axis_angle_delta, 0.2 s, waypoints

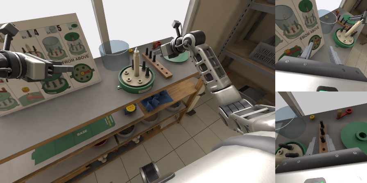R 583 -344 90, 78 17 -60, 21 -98 0, 29. L 532 83 156, 52 -63 -57, -77 -64 0, 52. Base. Head -23 49. Camera 112 -30 415, 60 -25 -76, -39 -92 0

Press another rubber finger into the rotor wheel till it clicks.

right position: 0.6 0.2 -0.9; rotation: 0.17 0.04 0.98 0.1
left position: 0.0 0.0 0.0
base: 0.0 0.0 0.0
